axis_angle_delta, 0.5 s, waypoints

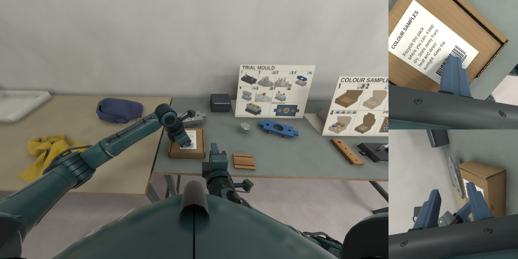R 382 -70 141, 94 -2 -34, -34 1 -94, 40. L 480 29 63, 15 -32 -94, -91 -42 0, 0. Base. Head 0 46. Camera 110 0 537, 70 0 -72, 0 -100 0

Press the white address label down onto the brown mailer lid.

right position: 0.0 0.0 0.0
left position: 0.0 0.0 1.7; rotation: -0.07 0.64 -0.76 0.1
base: 0.0 0.0 0.0
